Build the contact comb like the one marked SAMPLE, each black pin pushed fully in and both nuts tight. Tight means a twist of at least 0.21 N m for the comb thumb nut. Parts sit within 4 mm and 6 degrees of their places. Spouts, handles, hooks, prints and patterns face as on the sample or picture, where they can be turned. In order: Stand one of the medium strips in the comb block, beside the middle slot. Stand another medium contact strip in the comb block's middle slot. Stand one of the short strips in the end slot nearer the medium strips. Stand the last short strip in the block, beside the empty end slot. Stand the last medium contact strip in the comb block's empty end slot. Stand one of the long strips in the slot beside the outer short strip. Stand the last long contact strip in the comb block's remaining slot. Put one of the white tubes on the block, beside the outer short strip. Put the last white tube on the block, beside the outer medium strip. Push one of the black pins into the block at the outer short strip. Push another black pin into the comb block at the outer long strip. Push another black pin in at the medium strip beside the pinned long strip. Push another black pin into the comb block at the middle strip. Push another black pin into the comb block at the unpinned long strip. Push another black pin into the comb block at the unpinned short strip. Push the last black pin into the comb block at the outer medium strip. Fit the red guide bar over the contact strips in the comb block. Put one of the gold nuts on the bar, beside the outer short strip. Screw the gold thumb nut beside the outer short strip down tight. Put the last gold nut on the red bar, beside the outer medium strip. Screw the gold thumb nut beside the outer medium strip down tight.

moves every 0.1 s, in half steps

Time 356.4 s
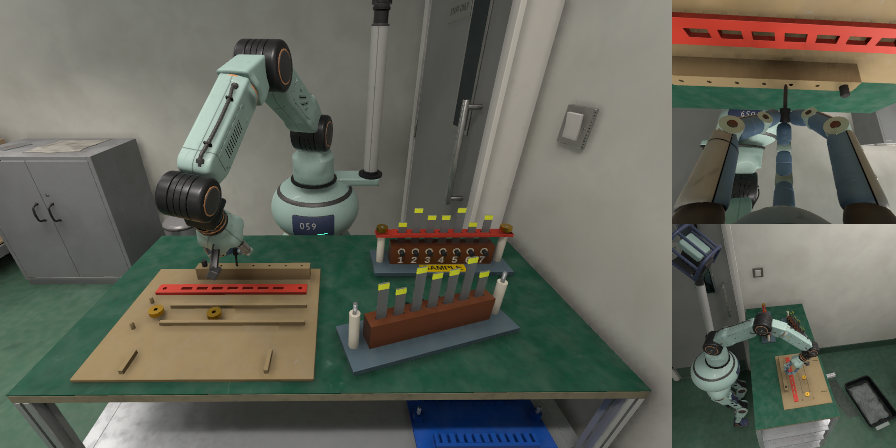C528 R440593403499579561411472536008t500487646i512509646m493504643e458501435

R578506479464496494500
R578506481465496496500
R578508481465496496500
R578508481464496494500
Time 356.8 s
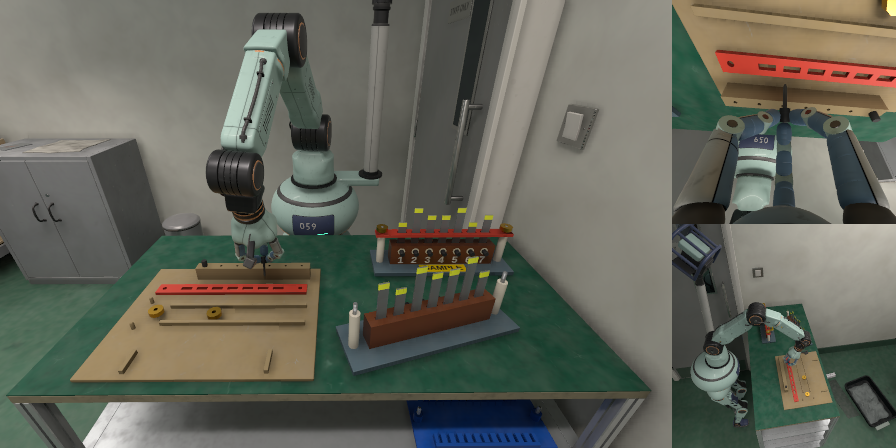C528 R457596398500592538409485538008t500487646i512508646m493504643e467489443

R578508481464496494500
R576506481465496496500
R576506481465496496500
R576508481464496494500
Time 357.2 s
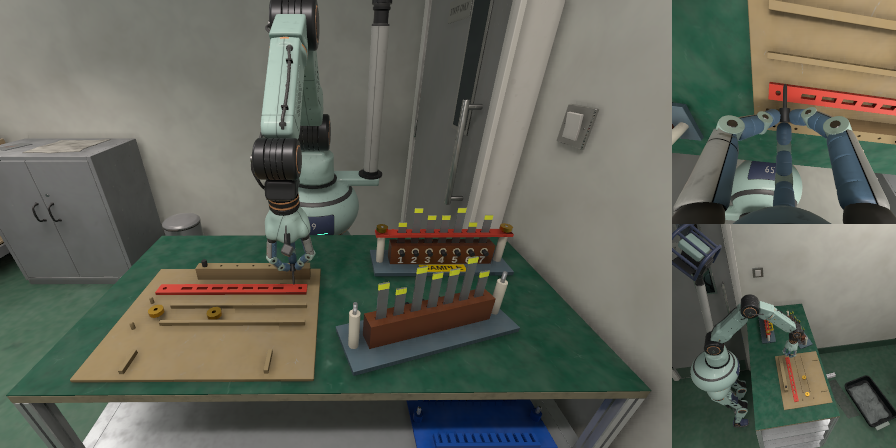C528 R475598393503599512407498537008t500487646i512508646m493504643e475481450

R576508481463496494500
R574506482465496496500
R576506483464494494500
R574508484464494494500
